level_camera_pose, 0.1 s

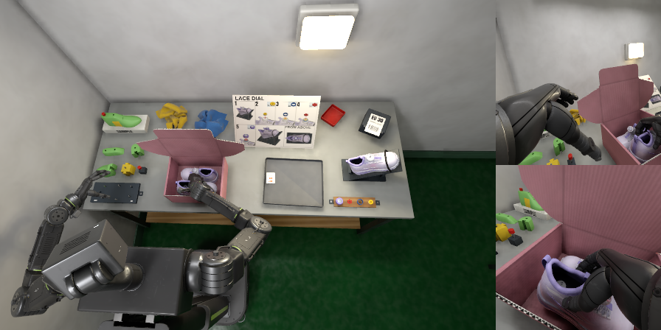R -371 1277 417, -50 86 -8, 3 11 99, 47, tips 13 8 104, 17 67 105, 3 69 106, -10 68 102, -23 64 91. L -643 1047 349, 65 70 30, -4 42 -91, 81, tips 13 10 103, 18 -89 104, 3 -90 105, -10 -90 102, -24 -88 86. Base. Camera 1389, -6 93 37, 100 7 0
R407819354450586492503511599047t500500500i500500500m500500500r500500500l500500500 L339762337565570530496542409081t500500500i500500500m500500500r500500500l500500500 B500500500

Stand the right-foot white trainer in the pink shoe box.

R407825354451587492503511599032t500531493i500485497m501489498r500496500
